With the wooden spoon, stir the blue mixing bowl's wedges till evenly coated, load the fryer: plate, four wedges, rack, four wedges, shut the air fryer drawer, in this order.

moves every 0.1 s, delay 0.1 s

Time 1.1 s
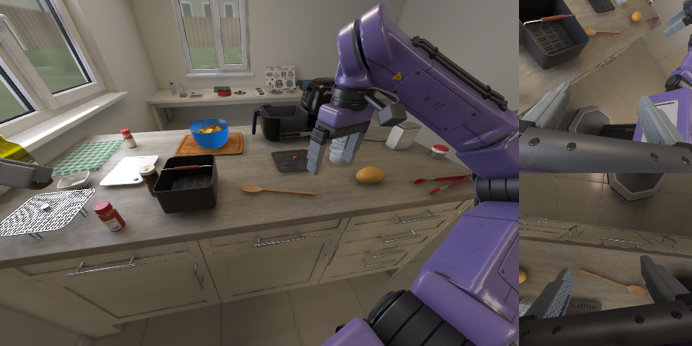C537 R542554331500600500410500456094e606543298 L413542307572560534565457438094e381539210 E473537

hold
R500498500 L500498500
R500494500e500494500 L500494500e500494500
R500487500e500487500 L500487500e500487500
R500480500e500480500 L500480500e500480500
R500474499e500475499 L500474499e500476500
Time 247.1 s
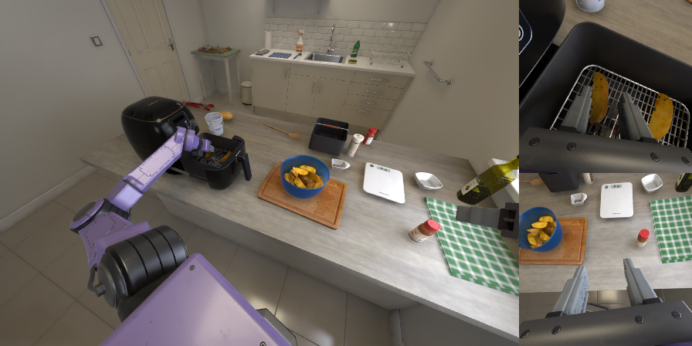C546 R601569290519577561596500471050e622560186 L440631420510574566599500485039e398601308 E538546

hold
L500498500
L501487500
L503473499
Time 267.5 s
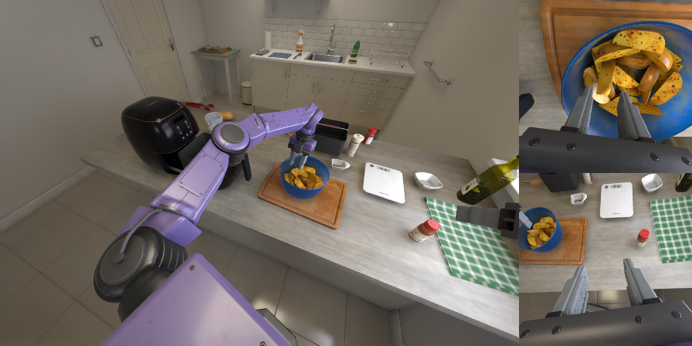C546 R601569290519577561596500471050e622560186 L542631386490599487580500440035e482566341 E538546

L498532498
L498528498
L499522497
L499517497
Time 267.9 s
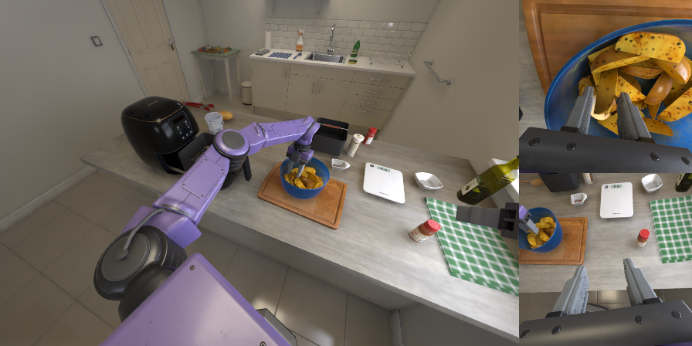C546 R601569290519577561596500471050e622560186 L541642385490599487580500440035e482571341 E538546

L499510498
L499505499
hold
hold
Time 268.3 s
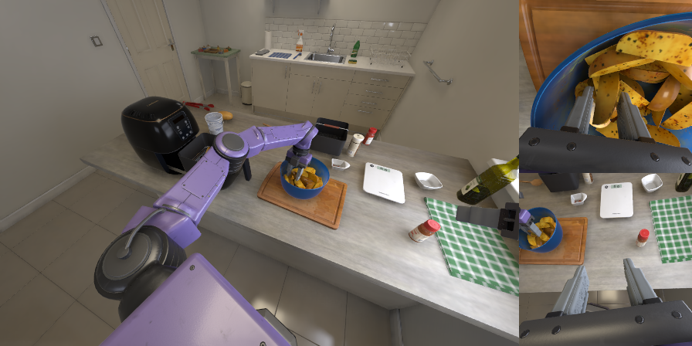C546 R601569290519577561596500471050e622560186 L541645385490599488580500440035e481572342 E538546

L500500500500500500497
hold
L500500500500500500497
hold
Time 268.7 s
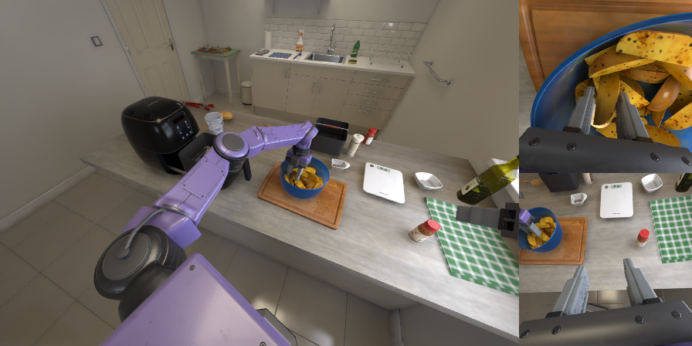C546 R601569290519577561596500471050e622560186 L541645385490599488580500440029e481572342 E538546

L500500500500500500497
hold
L500500500500500500497
hold
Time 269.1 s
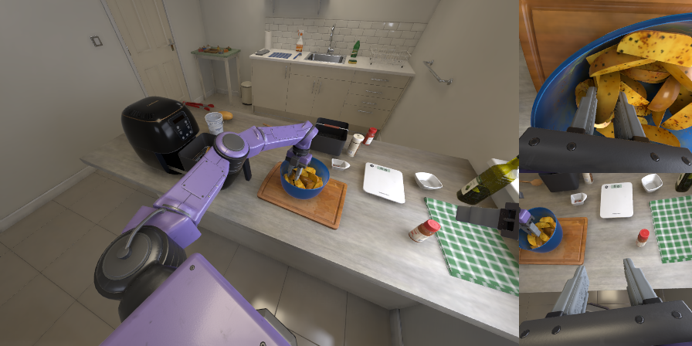C546 R601569290519577561596500471050e622560186 L541645385490599487580500440026e481572342 E538546

L500500500500500500497
hold
L500498500
L500495500
L500489501
L501481502500500500497
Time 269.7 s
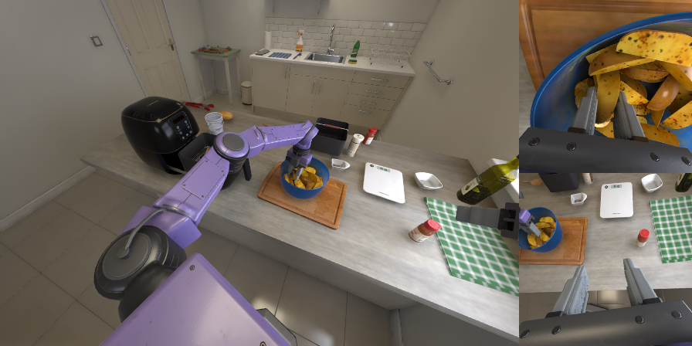C546 R601569290519577561596500471050e622560186 L541644385490599487580500440025e481571341 E538546

L501471501
L502461500500500500497
L503452498
L503445497
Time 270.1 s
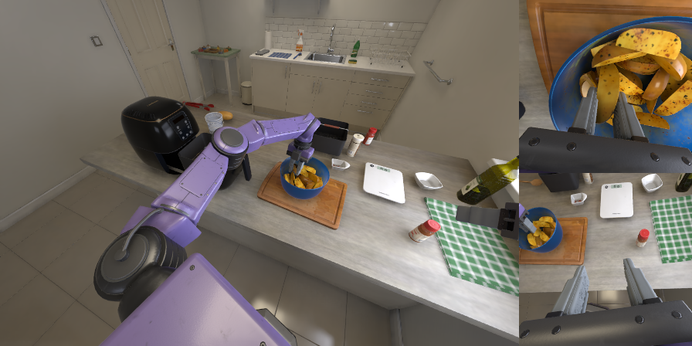C546 R601569290519577561596500471050e622560186 L541633385490599487580500440025e481565341 E538546

L501443496502500500500
L496445495505499500500
L489455495509497499500
L481468494514495499500
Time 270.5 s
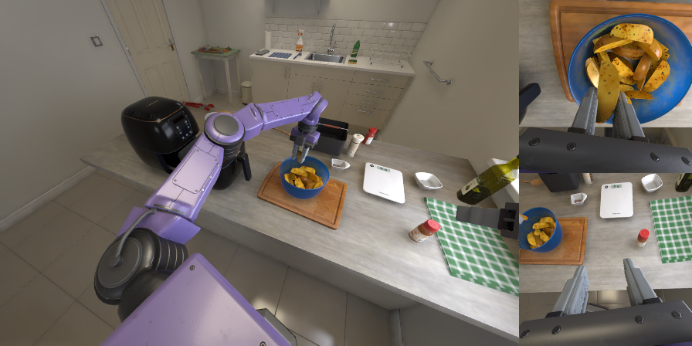C546 R601569290519577561596500471050e622560186 L541613384491599491581502441025e476554341 E538546

L475481493518494498500
L473489493520494498500
L472493493520494498500
L473494493520494498500
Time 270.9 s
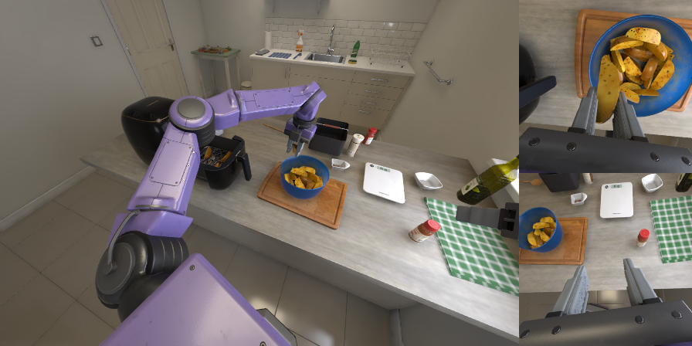C546 R601569290519577561596500471050e622560186 L531606382493599516585514450025e457548342 E538546

L473493492520494498500
L473493492520494498500e461500495
L472493492520494499500
L472493493520494498500
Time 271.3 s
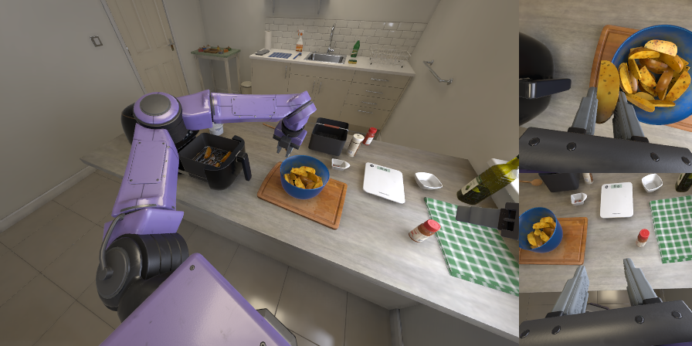C546 R601569290519577561596500471050e622560186 L523604380494593537589521459025e442547340 E538546

L473492493519494498500
L474493493518495499500
L480494494514496499500
hold
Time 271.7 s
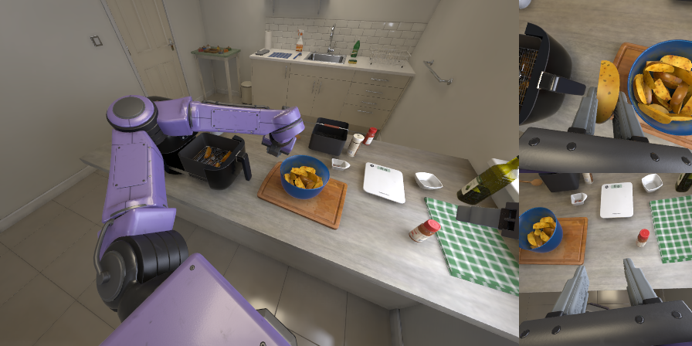C546 R601569290519577561596500471050e622560186 L513601377494582557592527471025e433548337 E538546

L496499499503499500500
hold
L500500500
hold
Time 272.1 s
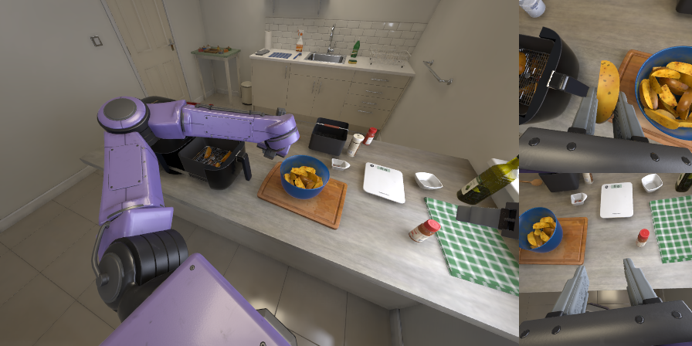C546 R601569290519577561596500471050e622560186 L511601377493579561592528474025e432548337 E538546

hold
L488501504501493499500
L476503509502487498500
L466504513503482497500
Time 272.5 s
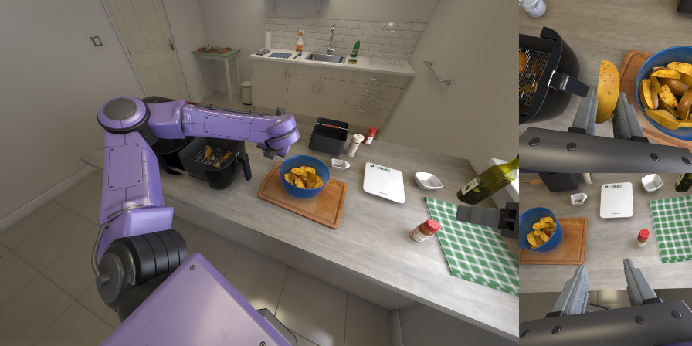C546 R601569290519577562596500471050e622560186 L509601378491579561594528478025e430548337 E538546

L462504514504480497500
L461504514504479497500
L461504513504479497500
L461504513504479497500
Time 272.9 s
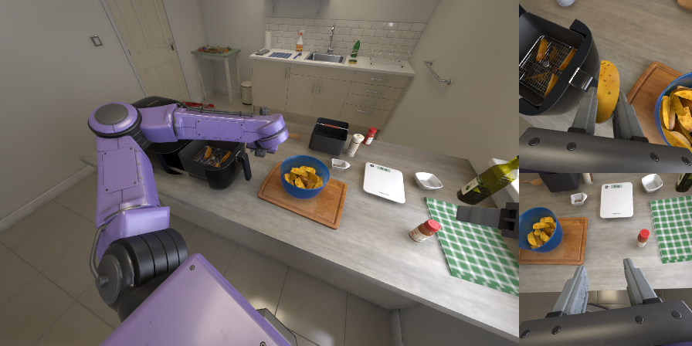C546 R601569290519577561596500471050e622560186 L496602383479577561597524502025e424551335 E538546

L461504513504479497500
L460504514504479498500
L460504513504479498500
L460504513504479497500
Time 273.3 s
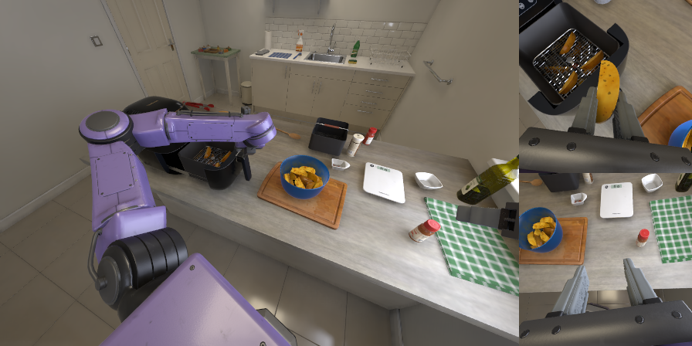C546 R601569290519577561596500471050e622560186 L480604388465575557593519532025e419554333 E538546

L461504512504478497500
L461504512504478497500
L461504512504479498500
L461505513504479497500
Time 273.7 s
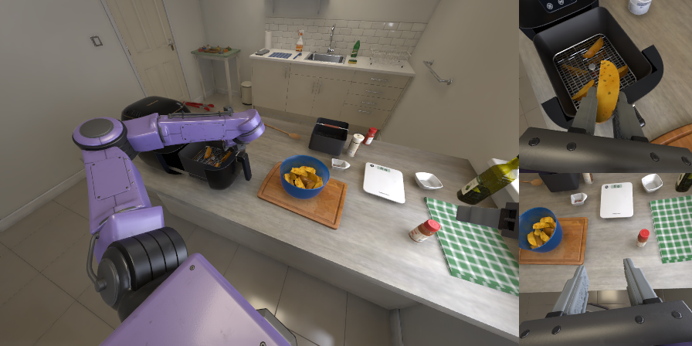C546 R601569290519577562596500471050e622560186 L466605393454574549582513556025e415558332 E538546

L461505513504479497500
L462505512504479497500
L462504512505479498500
L462505511504479498500
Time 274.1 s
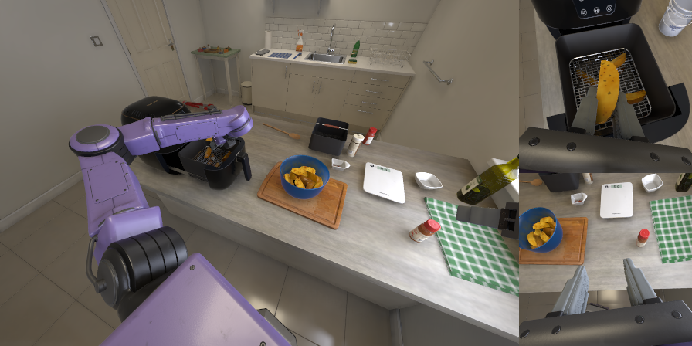C546 R601569290519577561596500471050e622560186 L454607397446574541567508573025e412561330 E538546

L462507512504479497500
L463516511504480497500
L465528511504483498500
L474541508502489499500
